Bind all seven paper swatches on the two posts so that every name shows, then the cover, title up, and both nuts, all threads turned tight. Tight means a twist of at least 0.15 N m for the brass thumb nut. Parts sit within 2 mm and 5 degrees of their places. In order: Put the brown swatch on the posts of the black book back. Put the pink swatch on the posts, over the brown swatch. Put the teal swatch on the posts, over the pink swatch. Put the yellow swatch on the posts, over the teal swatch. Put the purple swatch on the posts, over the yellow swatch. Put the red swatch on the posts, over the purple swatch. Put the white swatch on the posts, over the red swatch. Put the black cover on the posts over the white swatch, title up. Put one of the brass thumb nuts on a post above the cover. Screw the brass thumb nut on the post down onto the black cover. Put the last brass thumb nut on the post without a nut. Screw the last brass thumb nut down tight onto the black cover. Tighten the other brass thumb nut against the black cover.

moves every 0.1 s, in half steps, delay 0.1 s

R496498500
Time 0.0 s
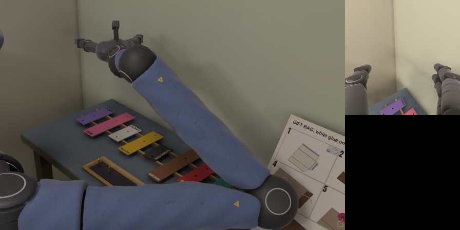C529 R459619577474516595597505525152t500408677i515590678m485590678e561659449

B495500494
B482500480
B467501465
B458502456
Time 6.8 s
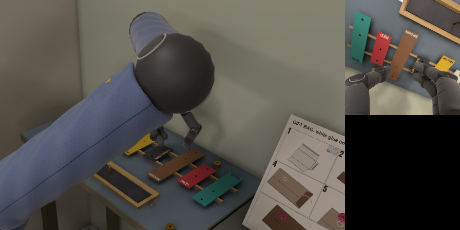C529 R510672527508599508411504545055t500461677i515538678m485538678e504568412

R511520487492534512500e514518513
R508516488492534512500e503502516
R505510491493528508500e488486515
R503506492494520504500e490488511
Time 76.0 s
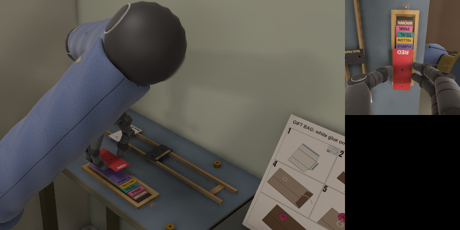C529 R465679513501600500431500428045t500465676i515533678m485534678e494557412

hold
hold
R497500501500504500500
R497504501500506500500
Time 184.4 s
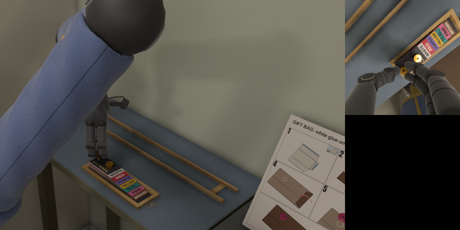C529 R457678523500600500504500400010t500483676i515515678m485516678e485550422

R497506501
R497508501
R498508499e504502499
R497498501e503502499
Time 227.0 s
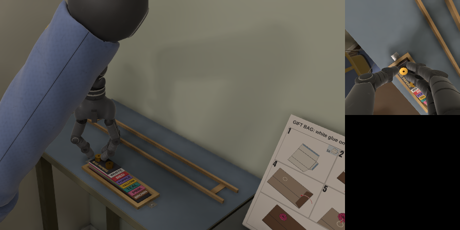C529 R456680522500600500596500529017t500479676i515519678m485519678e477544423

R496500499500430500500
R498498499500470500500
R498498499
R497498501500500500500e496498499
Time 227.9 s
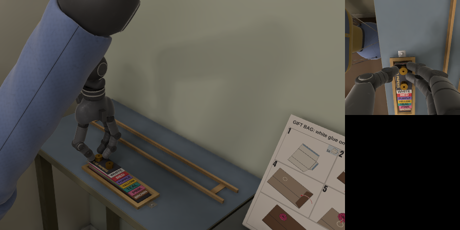C529 R456680522500600500576500565017t500480676i515519678m485519678e476543422

Rt500504500i500496500m500496500
Rt500499500i500496500m500501500
Ri500496501
Ri500496501
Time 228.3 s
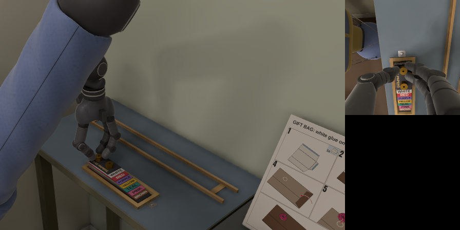C529 R456680522500600500576500565012t500481677i515514678m485518678e475543422

Ri500495500
Ri500494500
Rt500503499i500498498m500497499
hold
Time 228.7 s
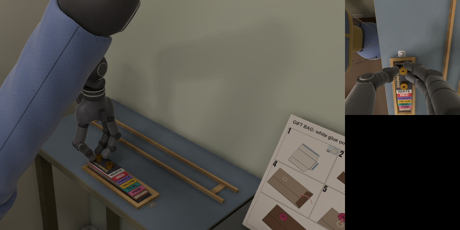C529 R456680522500600500576500565011t500480676i515510679m485519678e475543422

R497498501500528500500
R497498503500568500500i500499500
R497498503500592500500e518512502
R497498503500596500500
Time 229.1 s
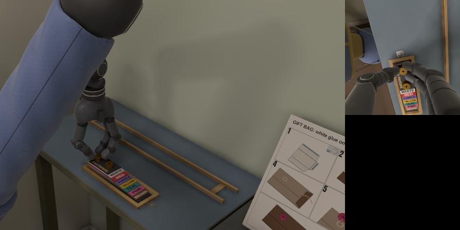C529 R455680522500600500593500538008t500482676i515509677m485518678e478545423

R499498504500598500500t500502500m500497499e516512501
R499500502500600500500i500499500m500496499
R499500502501600498500t500503499e517512500
R499500502503598499500i500498499m500495499
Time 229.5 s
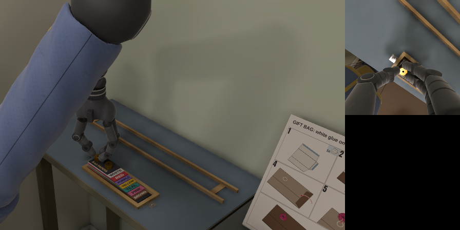C529 R456680523500600500594500466007t500483676i515508677m485518678e481547423

R499498502503596499500t500503499e517512500
R501500503500598500500
R499500502500600500500e518512502
R499500502500600500500m500494498
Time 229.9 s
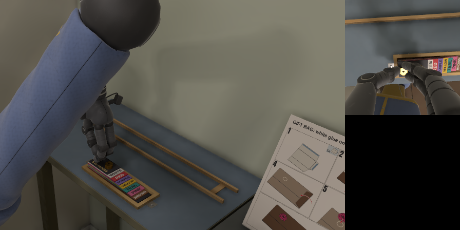C529 R456680523500600500549500413006t500484676i515507677m485518678e485550423

R499498502503598499500e516514497
R500500500503598499500
R500500500500600500500m500495499e516514497
R500500500500598500500m500493498
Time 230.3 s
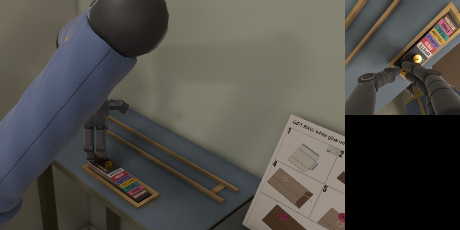C529 R457680522500600500478500402006t500484676i515507677m485518678e488552423

R499500502500598500500e518512498
R498500499503598499500t500501500
R498500499503600499500m500494498e518514496
R497500501502598501500m500493498
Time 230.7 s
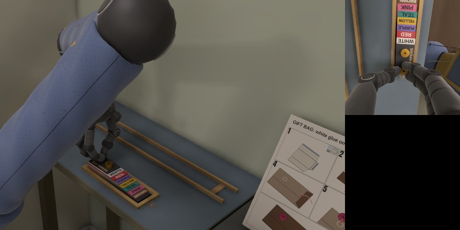C529 R457680522500600500419500441006t500484676i515507677m485518678e491554422

R497500501500598500500t500502499i500499500e515514499
R496500499500598500500
R496500501501598498500e513510500
R496500501501598498500t500503499m500495498
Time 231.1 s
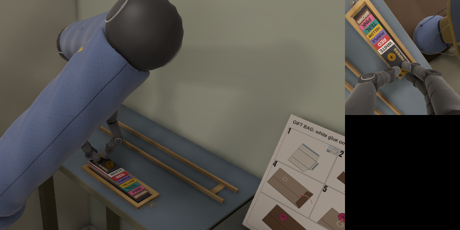C529 R457680521500600500400500510005t500483676i515507677m485516678e493557422

R496500501500598500500e513510498
R496502499502600501500
R496500499502598501500e513514498
R496500501500600500500m500494498
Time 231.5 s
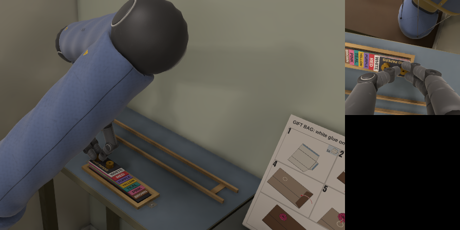C529 R456680521500600500432500573005t500484676i515507677m485517678e496559422

R496500501500598500500e512512502
R496500501501598498500
R496500501501598498500e512512502
R497500503502598501500
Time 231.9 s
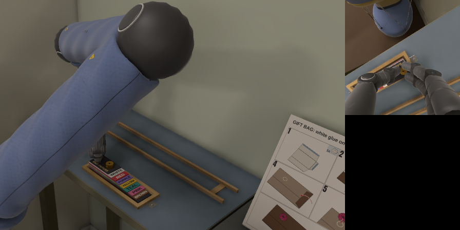C529 R456680521500600500497500600005t500484676i515507677m485516678e497561424

R497500503502578501500e511510499
R497500501500538500500
hold
hold
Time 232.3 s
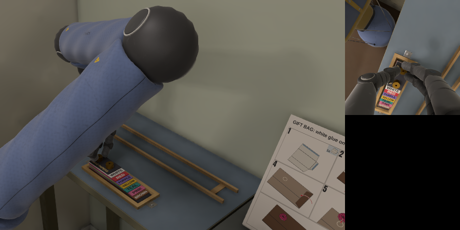C529 R455680522500600500540500592005t500484676i515507677m485516678e498562424

R498500499500500500500t500502500m500496499
Rt500501500m500499500
Rt500499500i500501500m500501500
Rt500498500i500502500m500502500
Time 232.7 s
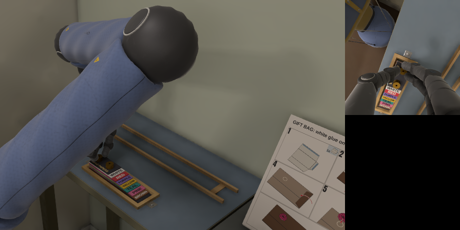C529 R456680521500600500541500591006t500483676i515507677m485517678e499562424

Rt500496500i500504500m500503500
Ri500504500m500503500
Ri500504501m500503500
Rt500501500i500504501
R497498501500494500500m500499500
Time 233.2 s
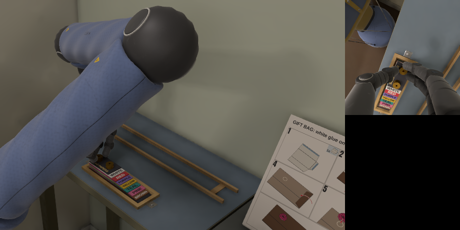C529 R456681521500600500540500592013t500479676i515510676m485520678e499562424

R498496499500460500500
R498496499498424499500t500500499i500504500e494494494
R498496499499404497500t500499500i500506501
R500496500500400500500i500506501e490490492
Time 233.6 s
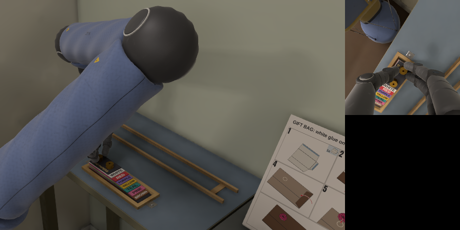C529 R456680521500600500504500600013t500481676i515514677m485519678e497561423

R501496498500402500500t500499501
R500498500498404499500i500503500e494490494
R499498502498402499500t500499500
R501496503498402499500i500501500m500501500e491492495
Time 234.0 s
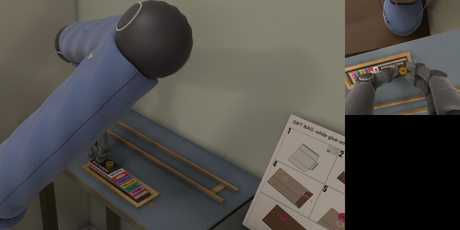C529 R456680521500600500437500578017t500480677i515519678m485519678e495558423

R502498501500400500500
R499498502500402500500e489490494
R499498502498402499500
R499498504498402499500e487488500
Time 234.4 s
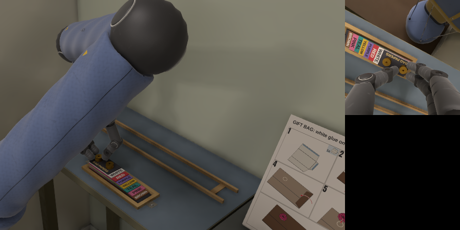C529 R457680521500600500401500517018t500479676i515519678m485520678e493556422

R499500504500402500500
R499498504500402500500e492492499
R499500504500402500500
R496500505500402500500e489490502
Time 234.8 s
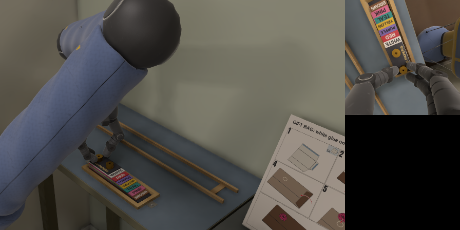C529 R457680522500600500415500447018t500479676i515519678m485520678e491554422

R496500505500402500500
R496498505501402498500e485488501
R497498501501428498500
R497498501500466500500
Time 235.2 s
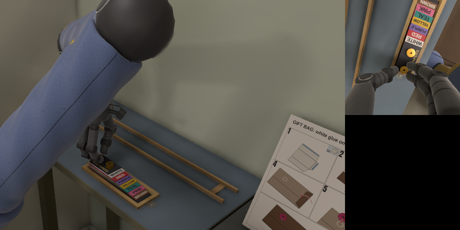C529 R457681523500600500470500405018t500479676i515519678m485520678e487552423

hold
hold
Rm500499500
Rt500504500i500496500m500495500
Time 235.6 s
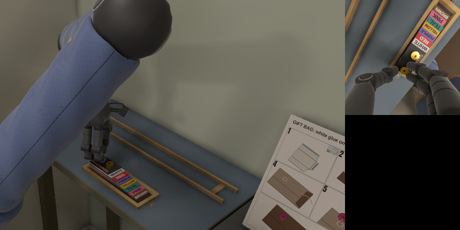C529 R457681523500600500477500403018t500479676i515519678m485520678e488552423

hold
Rt500504500i500496500m500499500
Rt500504500i500496500
R497498501t500504500i500495500
Rt500504500i500501500
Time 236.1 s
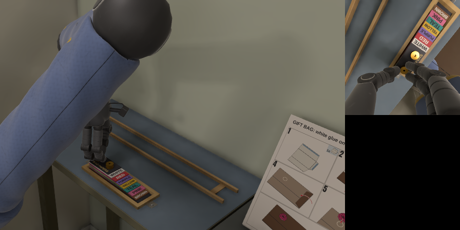C529 R457681523500600500477500403010t500485677i515515679m485519678e488552423

Rt500501499i500498499m500497499
Rt500503498i500496498m500494498
Rt500505498i500494498m500493498
Rt500505498
R498498499500524500500t500503499i500496499m500496499
R498498499501564498500i500497499e509508499
R499498497501590498500
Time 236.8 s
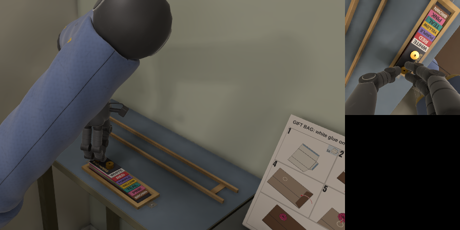C529 R457681523500600500465500407008t500485676i515514678m485517678e488553423

R499498497500596500500e513512498
R499500497500598500500t500504499
R497498497500598500500e516514497
R497498497500598500500
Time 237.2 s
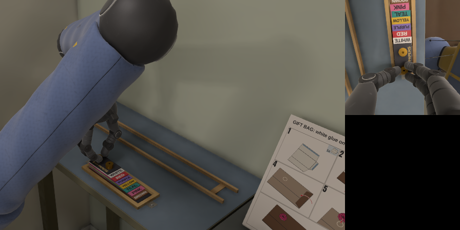C529 R457680522500600500412500452008t500485676i515514678m485517678e491555422

R495500496500598500500m500496499e514512496
R495500496500598500500
R494498498500598500500e513510498
R494500498500598500500
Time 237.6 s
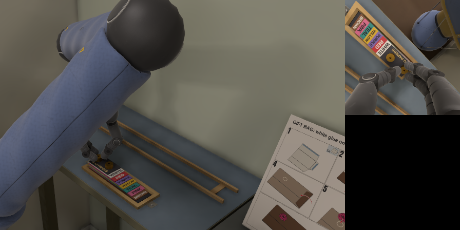C529 R457680521500600500403500522007t500485676i515513677m485516678e494557422

R494500500501598498500e513512500
R494500500501598498500
R494498500502598501500e513512500
R494500500502598501500
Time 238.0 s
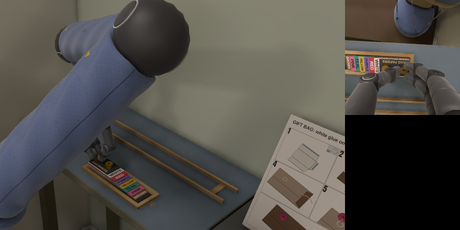C529 R456680521500600500441500581006t500485676i515513677m485516678e496559423

R493500502502586501500e510510501
R495500502500550500500i500498500m500497499
hold
hold
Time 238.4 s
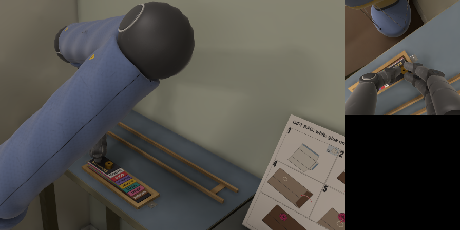C529 R456680521500600500487500599005t500486676i515512677m485515678e497560423

hold
R497498501500500500500
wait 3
R497498501
hold
hold
Rt500504498i500498499
hold
Rt500502499i500501500m500499500
Rt500496500i500505500m500503500
Rt500492501i500509501m500506501
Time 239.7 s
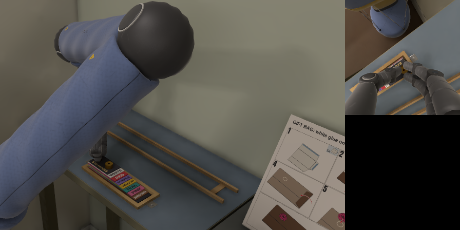C529 R456680521500600500488500599004t500486676i515511677m485514677e497560423

Rt500492501i500509501m500507501
hold
hold
Rm500501500
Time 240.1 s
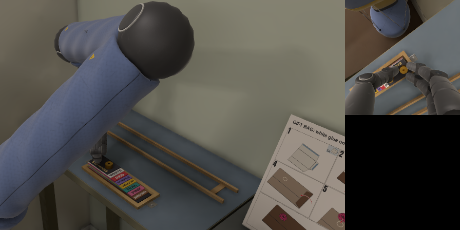C529 R456680521500600500488500599020t500478677i515521678m485521678e497560423

hold
R497490501
R497480501
R494472504
R494470506
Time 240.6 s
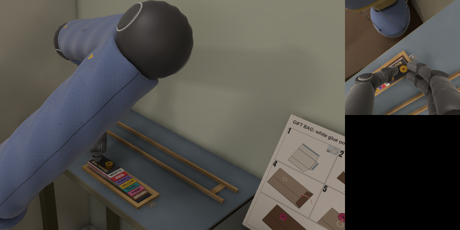C529 R456677521500600500488500599020t500478677i515521678m485521678e496559422

R494480506
hold
hold
R497498501
hold
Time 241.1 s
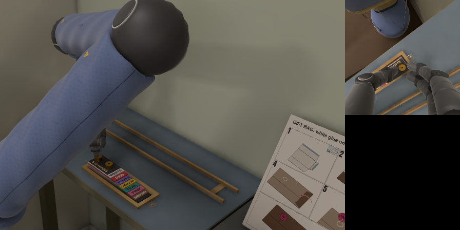C529 R455675522500600500488500599020t500478677i515521678m485521678e495558422

Rt500493502i500507502m500507502
Rt500477506i500527506m500527506
Rt500450505i500548505m500545504
Rt500441498i500554499m500558498
Rt500453494i500545494m500542495
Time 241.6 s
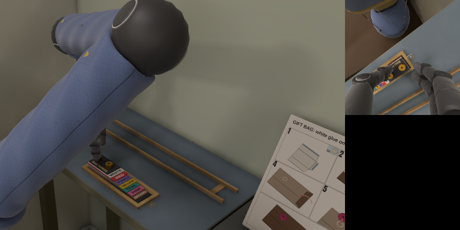C529 R455674522500600500488500599087t500444684i515554685m485553684e495558422

Rt500476494i500527494m500528494
Rt500490497
hold
R497498501500496500500t500501499i500498499m500498499
